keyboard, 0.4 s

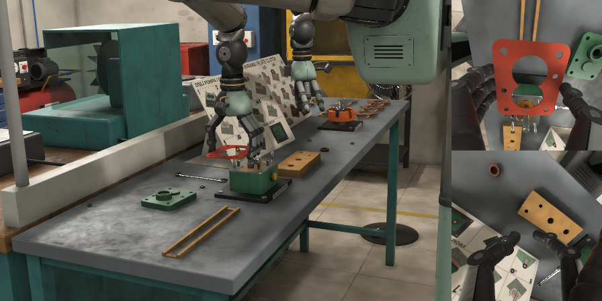R 227 340 1823, 0 100 -1, 24 -1 -97, 17, tips 0 -19 145, 23 102 129, 0 16 147, -23 102 130. L 6 359 1403, -2 100 0, -91 -1 42, 93, tips 0 59 145, 23 -52 146, 0 -52 146, -23 -52 146. Base. Camera 511, -1 25 97, 100 4 0

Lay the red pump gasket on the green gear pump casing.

L> d37 r19 w84 x15
